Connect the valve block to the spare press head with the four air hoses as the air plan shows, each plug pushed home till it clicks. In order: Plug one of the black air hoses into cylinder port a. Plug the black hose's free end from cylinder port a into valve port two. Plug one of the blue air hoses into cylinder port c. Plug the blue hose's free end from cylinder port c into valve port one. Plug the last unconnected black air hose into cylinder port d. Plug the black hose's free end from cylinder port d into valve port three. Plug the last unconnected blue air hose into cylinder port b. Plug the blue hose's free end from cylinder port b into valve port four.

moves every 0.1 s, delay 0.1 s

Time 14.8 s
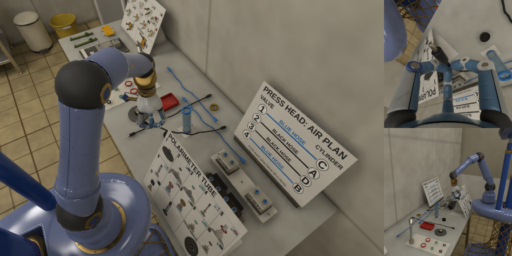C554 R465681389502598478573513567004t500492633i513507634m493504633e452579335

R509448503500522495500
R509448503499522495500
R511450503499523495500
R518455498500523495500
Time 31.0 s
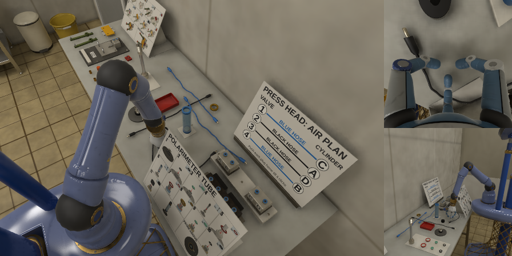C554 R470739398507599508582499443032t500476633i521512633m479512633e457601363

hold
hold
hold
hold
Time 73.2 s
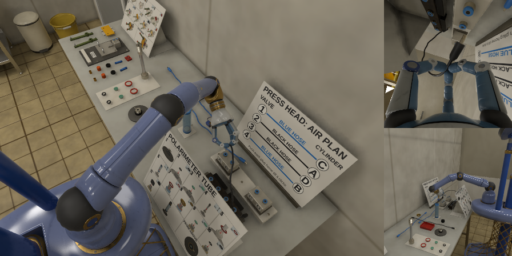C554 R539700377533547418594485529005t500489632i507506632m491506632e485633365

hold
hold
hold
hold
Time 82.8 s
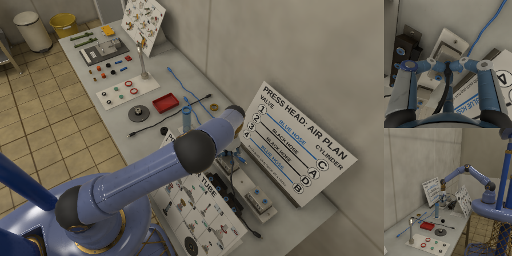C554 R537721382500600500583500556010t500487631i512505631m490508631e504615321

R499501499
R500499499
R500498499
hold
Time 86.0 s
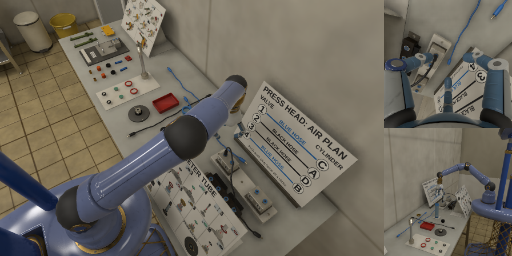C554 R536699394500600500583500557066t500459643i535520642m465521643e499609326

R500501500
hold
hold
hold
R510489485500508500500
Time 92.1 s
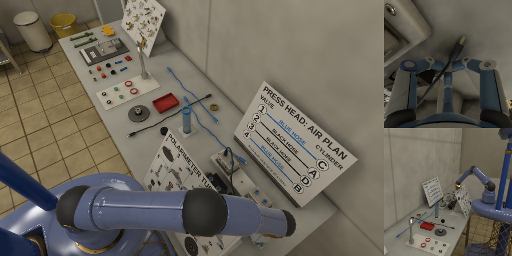C554 R554738310480597514453503412016t500484633i514508633m486508633e508621290

Rt500504500i495497500m505497500
Ri499499499m501499499
Rt500505497i493495495m507496495
Rt500509493i487492490m512493490
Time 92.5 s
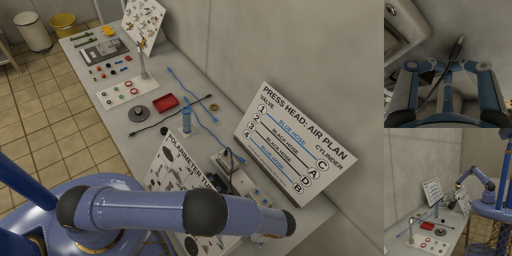C554 R554738310480597514453503412007t500488633i510506633m491505633e508621290

Rt500510493i486492490m513493490
Rt500508495i489493492m509494493
Rt500506497i492495494m507496496
Ri493495495m506496496
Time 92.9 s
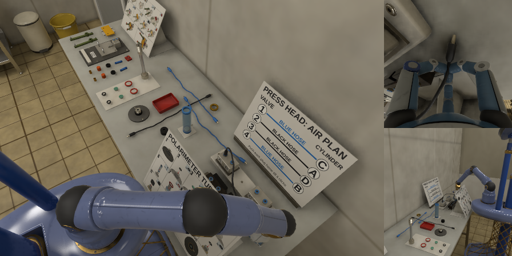C554 R554738310480597514453503412000t500491630i507504630m495504630e508621290

Rt500504498i494496496m505496497
R500498500m504497497
R500496500t500503499i495497497m503497498
R500492500e498496497
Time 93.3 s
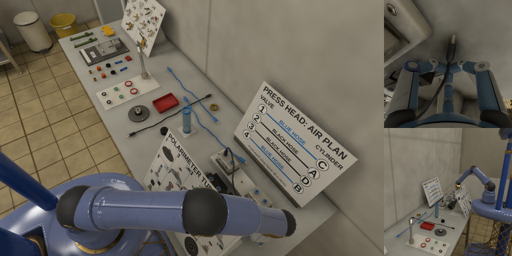C554 R554738310480597514453503412000t500490631i507505631m496504630e508621290

R500488500i496497497m502498498e496493497
R500483500t500503499i496497497m502498498e495490498
R500480500t500502500i497497498m501498499
R499486500m501499499
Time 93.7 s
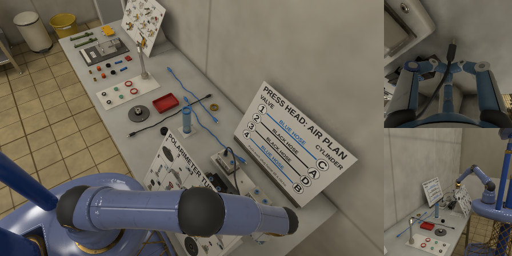C554 R554732310480597514453503412000t500490631i507505631m495503631e507618289

hold
R500499500i498497498m501499499
hold
Rt500501500i498498499m501499500
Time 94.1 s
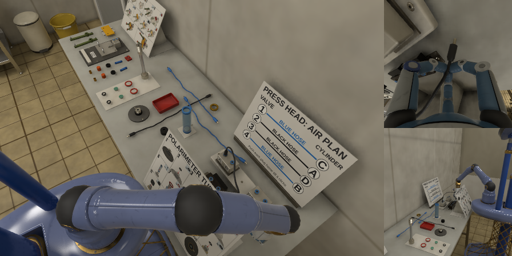C554 R554729310480597514453503412001t500490632i507506632m494503631e505615289

hold
R500503499501500501500i499498499m500500499
R501509499503500504500m500500499
R502515498504500507500i499498499
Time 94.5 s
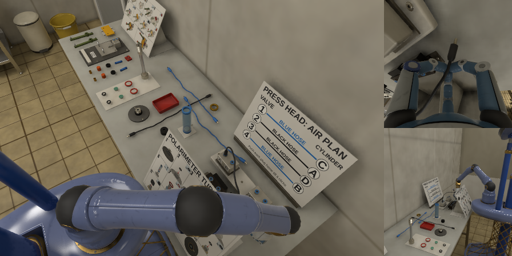C554 R553730309479597515453503412002t500490632i508506633m494504632e506616289

R503518498505500507500t500501500
R502516499505500506500m500500501
R501509499503500504500t500496500i503500500m496502501
Rt500491500i509503500m490506501
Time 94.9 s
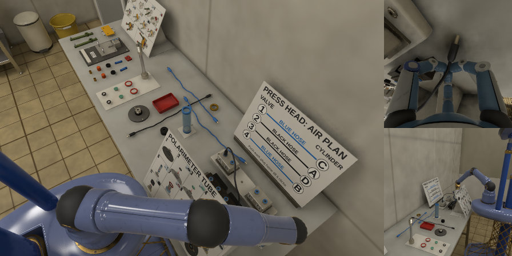C554 R554737309469593521453504412003t500489633i508506633m493504632e510627286

Rt500488500i511505500m488507500
Ri510505500m490506500
hold
hold
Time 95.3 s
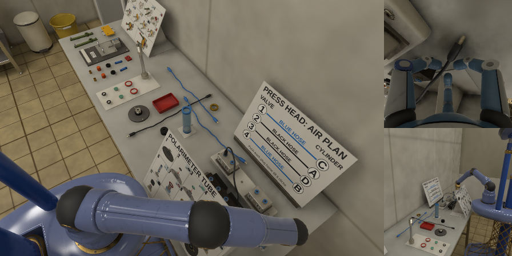C554 R554737309469593521452504412027t500478633i518510632m482510632e511629286

hold
hold
R500499500
R500498500
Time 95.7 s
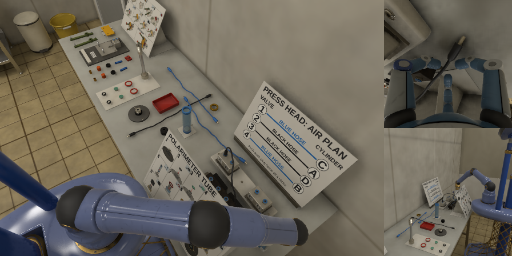C554 R554737309469593521452504412030t500477633i520511632m480511633e511629286

hold
hold
R501501501t500501500i499500500
R502501501t500504500i498499500m502499500
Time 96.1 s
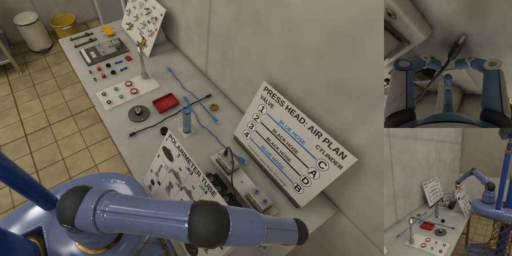C554 R554737309469593521452504412030t500477633i520511632m480511633e510628286

Rt500506500i496498500m504498500
Ri496498500
R500500501t500504500i496498500m504497500
Rt500504500i496498500m504497500
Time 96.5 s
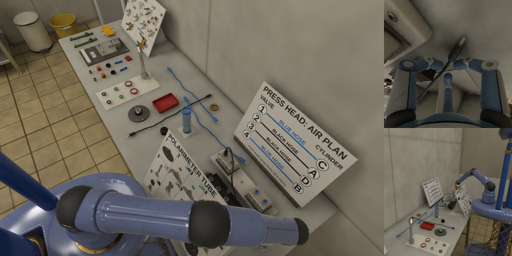C554 R555737309469593521452504412021t500482633i517510632m484510633e511629286

R500500500i496498500m504497500
Rt500504500i496497500m505498500
Rt500504500i496497500m505498500
Rt500504500i496497500m504498500
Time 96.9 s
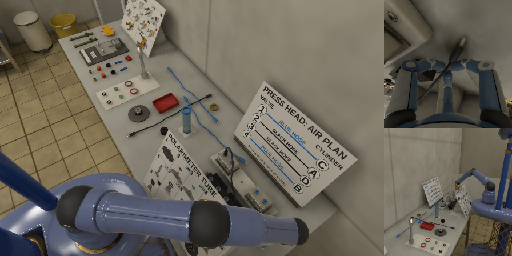C554 R555737309469593521452504412012t500486633i513507633m488507633e511629287

Rt500503498i495497497m505497497
Rt500509493i487493490m512493490
Rt500513490i482490485m517490485
Rt500511493i486492489m514492489
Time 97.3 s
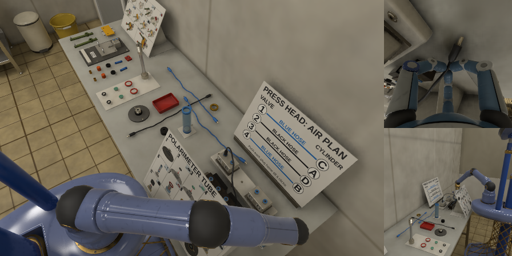C554 R555737309469593521452504412006t500489632i510506632m491506631e511629287

Rt500509495i487493491m512493492
Rt500508495i488494491m511493492
Ri489494492m510493493
Rt500507496i490494493m509494494
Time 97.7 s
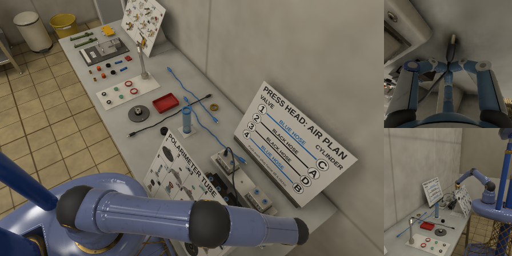C554 R555737309469593521452504412005t500490632i510505632m492506631e511629287

R500498500i491495493
R500495500t500506496m508494494
R500491500i491495494m508495495
R500488500t500506496i492495494m507495495
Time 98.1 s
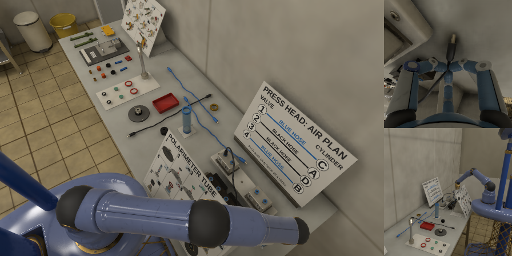C554 R555736309469593521452504412005t500489632i510505632m492505632e511629287

R500486500t500505497
R500485500i492496495
R500489500
Ri493496495m506495496
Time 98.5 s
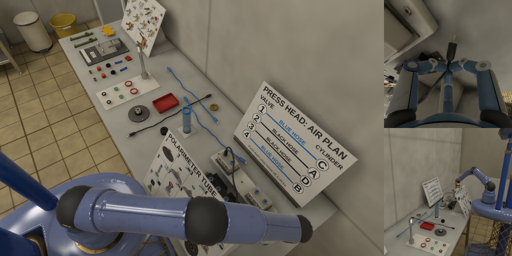C554 R555730309469593521452504412005t500489632i510506633m492506632e509625287

R500499500
hold
Rm506496496
R500496500
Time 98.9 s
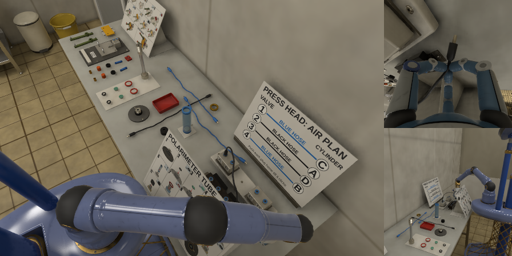C554 R555730310469593521452504412005t500489632i510506633m492506632e509624287

R498476503502503503500
R496455507504507507500e492484495
R491449516506512513500t500505497
R486453525507516519500
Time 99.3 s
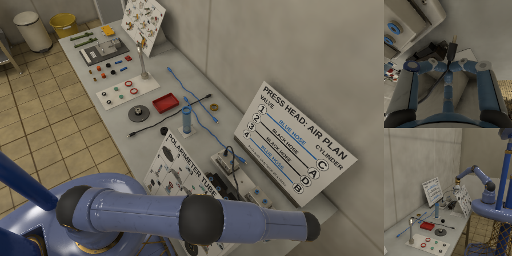C554 R553717312465590527446504416005t500489632i510506633m492506632e507620286

R482462533508516522500
R477470538508516523500
R472483542508515524500
R468495544507514524500e503507500
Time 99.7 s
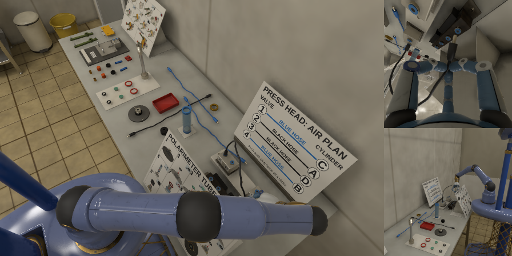C554 R544702327449573545428492431005t500489632i510506633m492506632e506617287

R465505544505511520500e502505500
R465510542504508515500
R471515535
R481521523501502503500
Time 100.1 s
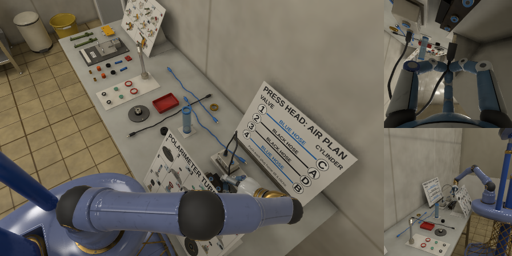C554 R530704345439555557423476441005t500489632i510506633m492506632e507619288

R490522511
R497520504
R499512501
R500504500
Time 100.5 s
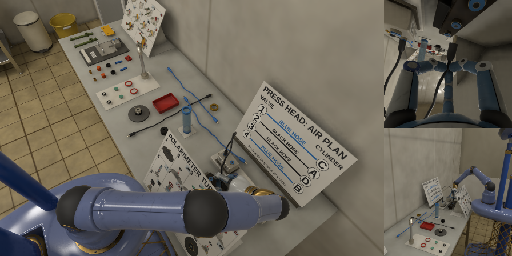C554 R526712349439554558423476442005t500489632i510506633m492506632e509622290

hold
R500500500
hold
R498503502
R497505503
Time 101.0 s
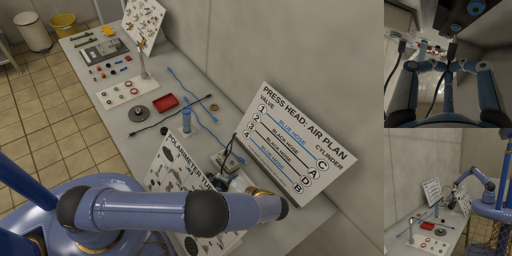C554 R526713349439554558422476442005t500489632i510506633m492506632e509623290

R496507504
R496506504
R498504503
hold
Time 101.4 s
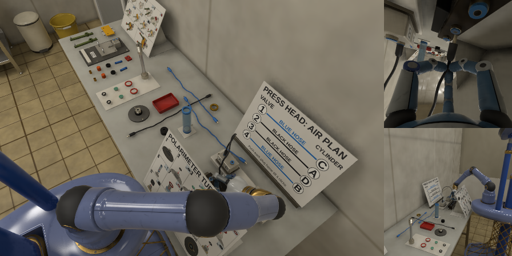C554 R524715350439554558422476442005t500489632i510506633m492506632e509624291

hold
hold
R499501501
R498503502
R498504502
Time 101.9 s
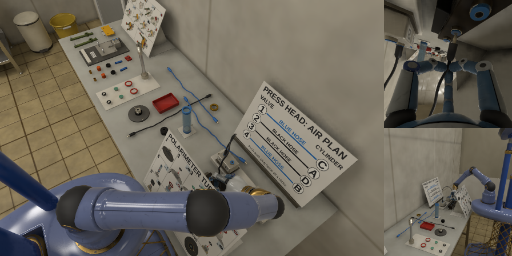C554 R524716351439554558422476442005t500489632i510506633m492506632e510624291

R498503502
R498503502
R497502502
R497502501
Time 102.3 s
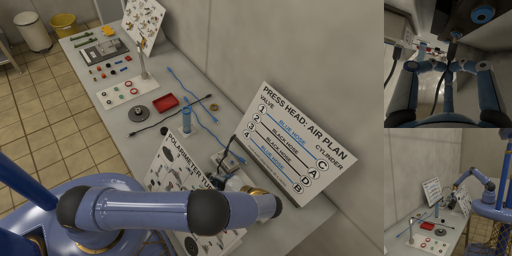C554 R523718352439554558422476442005t500489632i510506633m492506632e510625291

R498501501
R500501500
hold
R503500497
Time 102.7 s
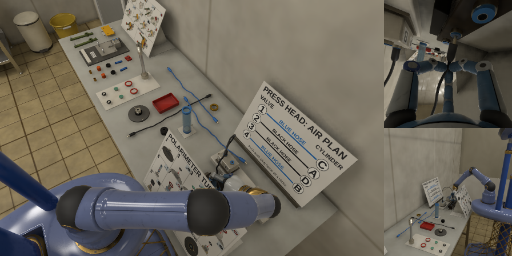C554 R523718352439554558422476442005t500489632i510506633m492506632e510625291

R506500495
R506500494
R505501495e501504495
R504502497
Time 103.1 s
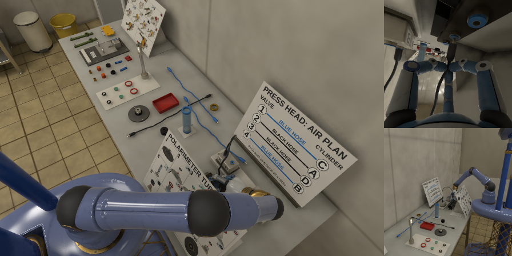C554 R525718350439555558422476442005t500489632i510506633m492506632e510626291

R502504499
R500505500
R500505500
hold
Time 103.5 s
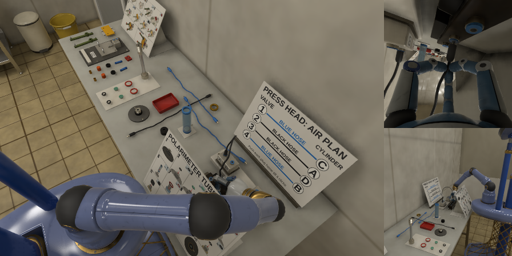C554 R525719350439554558422476442005t500489632i510506632m492506632e511627290

hold
hold
Rt500503498i495497496m504496497
Rt500497499i502501498m497500499
Rt500489501i509505500m490504501
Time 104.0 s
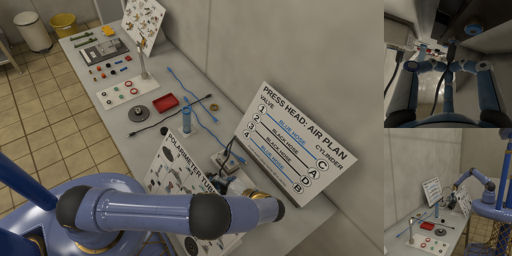C554 R525719350440555558422476442005t500489632i510506632m492506632e511627290

Rt500487502i511506501m487506501
Rt500488501i511506501m487506501
Rt500495500i506503501m493503501
hold
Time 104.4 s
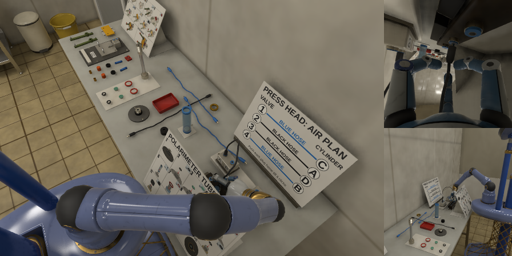C554 R525720350439555558422476442029t500477633i519511632m481511632e511628290

R500500500
R500500500495499495500m501500500
R500499500487498486500
R500497500481498479500
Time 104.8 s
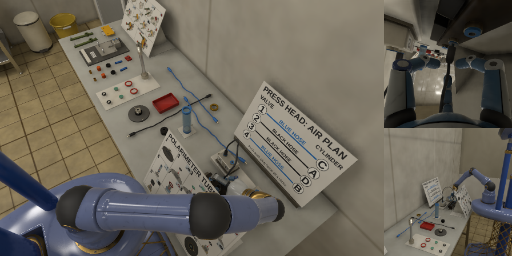C554 R526720349441557556422476442033t500475633i521512633m478512633e510626291

R500497500478498476500
R500498500478498476500
R500499500478497477500
R500499500478497477500
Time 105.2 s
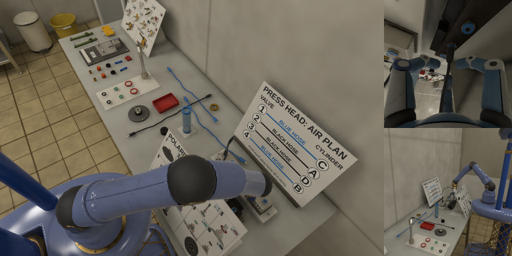C554 R526720349463586534418487445033t500475633i521512633m479512633e501606303

R500500501479497477500e465472555
R500503502482498481500e467482556
R500507502487499486500e477494546
R500513500492499492500e489503533
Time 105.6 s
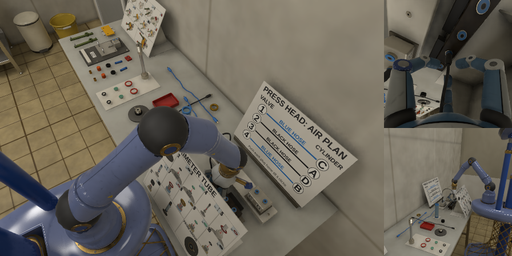C554 R527721348492599507417498444033t500475633i521512633m479512633e487594323

R499517499e498509523
R499516500498500499500m499500500
hold
hold
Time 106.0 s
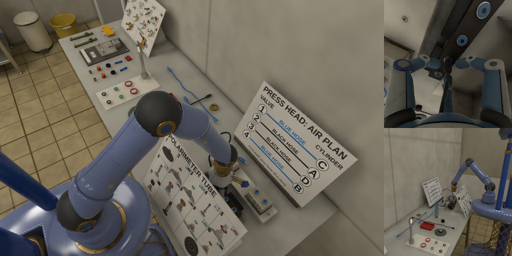C554 R527727348500600500417500444033t500475633i521512633m479512633e485597333

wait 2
Rm501500500
R501500499
R501500498t500503500i497499500m503499500
Rt500505500i495498500m505497500e499500503
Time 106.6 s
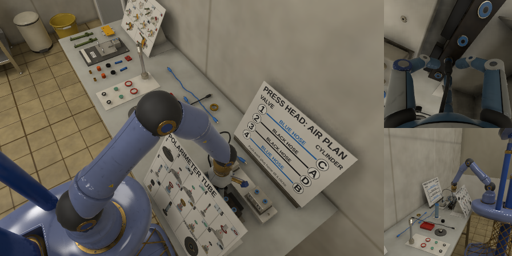C554 R528727348500600500417500444033t500475633i521512633m479512633e485597333

R500500499
Rt500504500i495497500m505497500
Rt500503500i496497500m505497500
Rt500503500i496497500m505497500
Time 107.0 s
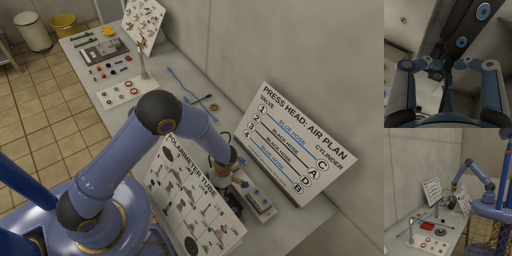C554 R528727347500600500417500444023t500480633i517510633m483510633e485597334

Rt500504500i495497500m505497500
Rt500504500i495497500m505497500
Rt500504500i495497500m505497500
Rt500502498i496498497m504497497
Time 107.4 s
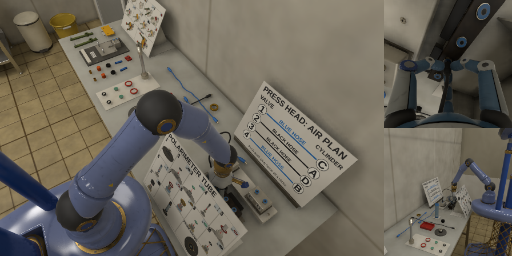C554 R528727347500600500417500444012t500484633i512507633m488507634e485597334

Rt500508494i488493490m512493489
Rt500513489i482490482m519489481
Rt500515489i480489481m521488480
Rm520489481
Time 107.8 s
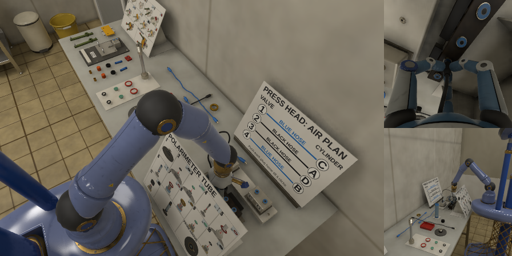C554 R528727347500600500417500444009t500486632i510506632m490506632e485597334

hold
R500501500
R500503500i481488482e500503504
R500506500e500504507
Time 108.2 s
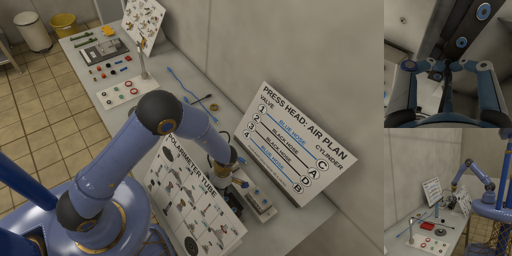C554 R528727347500600500417500444009t500486632i510506632m489506632e485597334

R500508500e502506507
R500510500
R500511500
R499510501
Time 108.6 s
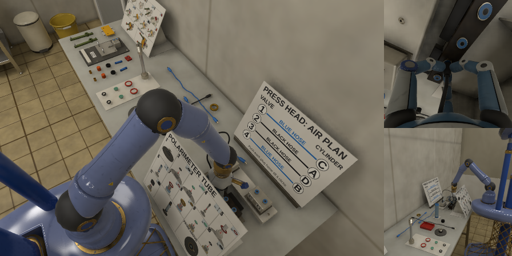C554 R528729347500600500417500444009t500486631i510507631m489505632e485598336

R499511501
hold
hold
hold
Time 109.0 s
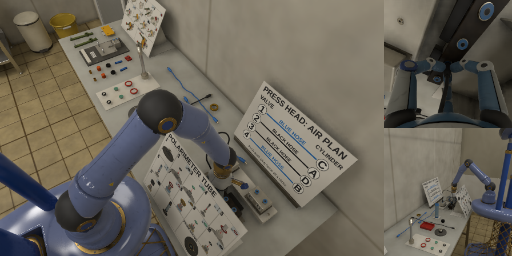C554 R528729347501600500417501444010t500486631i510507631m489505631e486599336

R500507500
R501504500
R501506500
R501508500
R501510500
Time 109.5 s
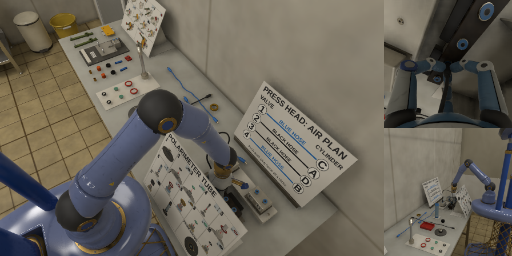C554 R528729347500600500417500444010t500486631i510507631m489505631e486599336

R501512500
hold
hold
R500507500
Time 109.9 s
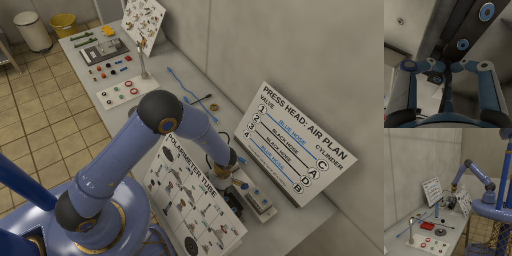C554 R528730347500600500417500444010t500486630i510507630m489506630e486599336

R500503500
R500501500
R501500500
R501499500
R501498500
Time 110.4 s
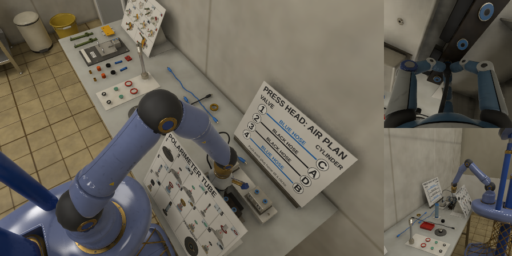C554 R528729347500600500417500444009t500486631i510507631m489506631e486599336

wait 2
R501501500
R500503500t500511493i485490487m517491487
Rt500504498i494496496m506497496
R501500500t500499500i500500501m500500501
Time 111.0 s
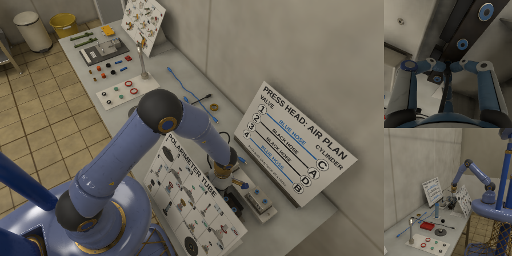C554 R528729347500600500417500444009t500486631i510507632m489506632e486599336

R501491500t500498500i501501500m499501500
R500482500t500498500i502501500m498501500
R500475496t500497500i502501499m499501499
R500474492t500494500i506503500m495503499
